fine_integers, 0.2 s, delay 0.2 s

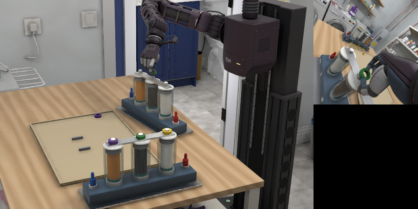R 473 -70 190, 16 15 -98, 71 66 22, 12, tips 14 22 90, 14 56 91, 5 38 53, -8 35 47, -18 35 43. Base. Camera 1517 1502 847, -52 -76 -38, -83 56 1
47294,-7012,19025,12109,27815,3080,1238,1385,2201,9027,1432,5617,9144,521,3780,5305,-806,3509,4691,-1832,3509,4266,0,0,0

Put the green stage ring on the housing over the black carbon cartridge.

47203,-6989,18712,12101,27842,3062,0,1347,2700,8821,1532,4820,8760,521,3782,5296,-818,3436,4749,-1806,3512,4258,1,5,0
